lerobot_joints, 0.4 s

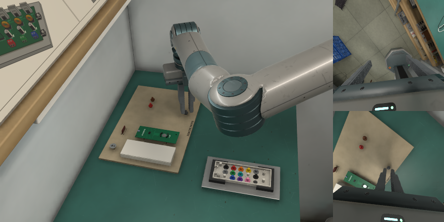R joints 74 26 103 102 105 87 0, 241 -734 41, -1 0 -100, -78 63 1, 16. L joints 107 40 -82 132 113 -95 94, 413 155 324, 0 0 -100, 0 -100 0, 128. Torso joints 717. Base. Camera 921 -188 785, -55 -52 -65, -65 76 -5
{"right_j1.pos": 74.4, "right_j2.pos": 25.5, "right_j3.pos": 102.5, "right_j4.pos": 101.7, "right_j5.pos": 104.5, "right_j6.pos": 87.3, "right_j7.pos": 0.0, "right_grip.pos": 12, "left_j1.pos": 107.4, "left_j2.pos": 40.3, "left_j3.pos": -81.8, "left_j4.pos": 131.9, "left_j5.pos": 112.9, "left_j6.pos": -95.1, "left_j7.pos": 93.6, "left_grip.pos": 100, "t1.pos": 716.8, "forward.pos": 0.0, "left.pos": 0.0, "turn_left.pos": 0.0}

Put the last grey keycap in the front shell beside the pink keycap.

{"right_j1.pos": 73.7, "right_j2.pos": 25.5, "right_j3.pos": 103.7, "right_j4.pos": 100.9, "right_j5.pos": 105.4, "right_j6.pos": 86.4, "right_j7.pos": 0.3, "right_grip.pos": 12, "left_j1.pos": 107.4, "left_j2.pos": 40.3, "left_j3.pos": -81.8, "left_j4.pos": 131.9, "left_j5.pos": 112.9, "left_j6.pos": -95.1, "left_j7.pos": 93.6, "left_grip.pos": 100, "t1.pos": 716.8, "forward.pos": 0.0, "left.pos": 0.0, "turn_left.pos": 0.0}
